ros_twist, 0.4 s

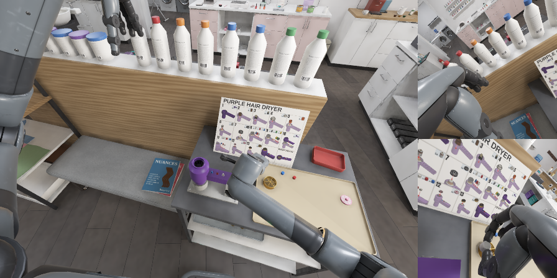R 517 -128 1005, 6 -2 -100, 81 -58 6, 3, tips 17 31 107, 25 57 109, 6 45 64, -14 42 57. L 561 251 1471, 0 0 -100, -100 0 0, 96, tips 17 13 122, 29 -106 123, 6 -107 125, -18 -107 121. Base. Camera 128 8 1625, 66 7 -75, 10 -99 0

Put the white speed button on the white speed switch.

right_twist: {linear: {x: -0.031, y: 0.202, z: 0.021}, angular: {x: -0.01, y: -0.01, z: 0.28}}
right_gripper: {position: 0.000}
right_thumb: {thumb_x: 0.000, thumb_y: 0.000, thumb_z: 0.000}
right_index: {index_x: 0.000, index_y: 0.000, index_z: 0.000}
right_middle: {middle_x: 0.000, middle_y: 0.000, middle_z: 0.000}
right_ring: {ring_x: 0.000, ring_y: 0.000, ring_z: 0.000}
left_twist: {linear: {x: 0.000, y: 0.000, z: 0.000}, angular: {x: 0.00, y: 0.00, z: 0.00}}
left_gripper: {position: 0.096}
left_thumb: {thumb_x: 0.000, thumb_y: 0.000, thumb_z: 0.000}
left_index: {index_x: 0.000, index_y: 0.000, index_z: 0.000}
left_middle: {middle_x: 0.000, middle_y: 0.000, middle_z: 0.000}
left_ring: {ring_x: 0.000, ring_y: 0.000, ring_z: 0.000}
cmd_vel: {linear: {x: 0.000, y: 0.000}, angular: {z: 0.000}}
